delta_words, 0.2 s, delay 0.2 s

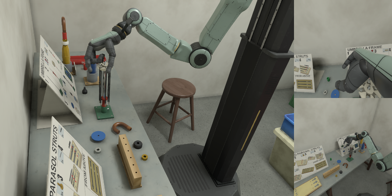R -137 468 874, 5 75 -66, -100 2 -5, 32, tips 19 20 149, 19 90 150, 8 52 87, -13 49 78. Base. Camera 757, 6 55 83, 99 -12 0

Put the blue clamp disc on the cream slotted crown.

R right 14 down 63 near 73 tipaway 2 cw 7 tipleft 1 open 25t500482500i500518500m500501502r500500501 B500500500
